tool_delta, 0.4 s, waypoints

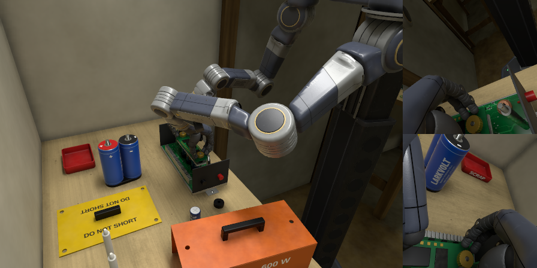R -56 513 865, 0 100 0, -100 0 -3, 27, tips 15 26 124, 24 68 125, 6 68 126, -10 40 66, -22 39 59. L 9 514 737, 0 100 0, -75 0 -67, 26, tips 15 -26 125, 24 -67 125, 6 -67 125, -10 -40 66, -22 -39 59. Base. Camera 611, 1 51 86, 100 -3 0

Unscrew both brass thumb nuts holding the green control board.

R500499501500499500499t500501500i500499500m500498500r500500499l500500501 L501500500500500500499t500498500i500500500m500501500r500500500l500500500 B500500500
